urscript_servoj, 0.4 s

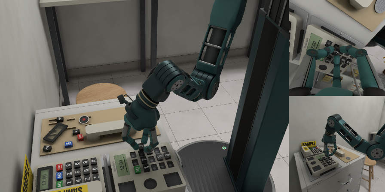R joints -50 19 111 -25 -97 -150, 387 294 72, 1 0 -100, -99 -16 0, 19, tips 0 -17 153, 15 9 152, -16 9 152. Torso joints 556. Base. Camera 411 914 696, -4 -81 -58, -100 5 0
servoj([-0.8749, 0.3392, 1.9358, -0.4427, -1.6940, -2.6173])
rq_move(222)
set_thumb([0.000, -0.017, 0.153])
set_index([0.015, 0.009, 0.152])
set_middle([-0.016, 0.009, 0.152])
set_torso([0.556])
set_base([0.000, 0.000, 0.0000])

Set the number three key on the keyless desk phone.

servoj([-0.8765, 0.3251, 1.9121, -0.4358, -1.6556, -2.5963])
rq_move(248)
set_thumb([0.000, -0.012, 0.151])
set_index([0.009, 0.005, 0.149])
set_middle([-0.010, 0.006, 0.149])
